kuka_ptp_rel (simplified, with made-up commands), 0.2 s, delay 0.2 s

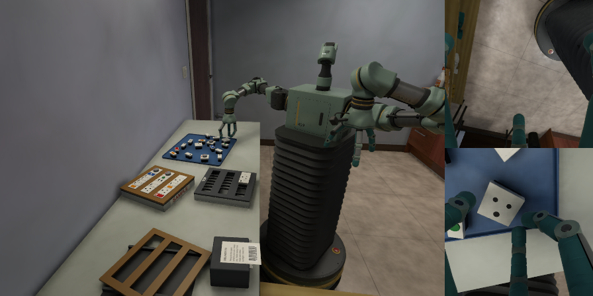R joints 87 126 -97 134 -126 98 -10, 125 -523 56, 0 0 -100, -98 21 0, 40, tips 0 -60 147, 10 6 147, -10 6 147. L joints 117 58 -82 120 -114 139 -75, 356 278 296, 0 0 -100, 0 -100 0, 142, tips 0 82 147, 71 -41 147, -71 -41 147. Torso joints 324. Base. Camera 1165 514 658, -62 -66 -43, -72 69 -1

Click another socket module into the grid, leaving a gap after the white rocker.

R: PTP_REL {A1 0.01, A2 -0.13, A3 -0.17, A4 -0.15, A5 -0.02, A6 -0.19, A7 0.08}
